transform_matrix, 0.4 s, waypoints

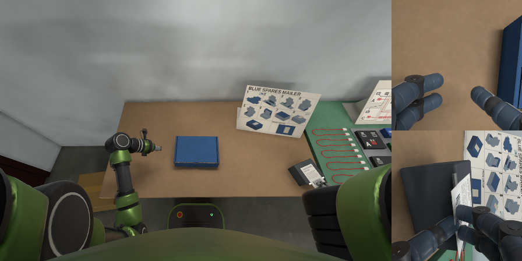R 265 -659 898, 90 34 -26, 24 9 97, 0, tips 0 -6 144, 12 6 147, -12 6 145. L 429 230 996, 30 1 -95, 0 -100 -1, 28, tips 0 23 146, 12 -22 146, -12 -22 146. Base. Head 0 60. Camera 98 -2 1771, 50 0 -87, 0 -100 0
right matrix: -0.353 0.243 0.903 0.265 0.936 0.091 0.341 -0.659 0.001 0.966 -0.260 0.898; gripper: 0.000; thumb: 0.000 -0.006 0.144; index: 0.012 0.006 0.147; middle: -0.012 0.006 0.145
left matrix: 0.955 -0.002 0.297 0.429 -0.004 -1.000 0.005 0.230 0.297 -0.006 -0.955 0.996; gripper: 0.028; thumb: 0.000 0.023 0.146; index: 0.012 -0.022 0.146; middle: -0.012 -0.022 0.146
base: 0.000 0.000 0.000
head: -0.001 1.049

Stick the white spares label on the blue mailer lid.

right matrix: -0.353 0.259 0.899 0.260 0.935 0.096 0.340 -0.661 0.002 0.961 -0.276 0.905; thumb: 0.000 0.013 0.133; index: 0.012 -0.014 0.137; middle: -0.012 -0.008 0.138
left thumb: 0.000 0.024 0.146
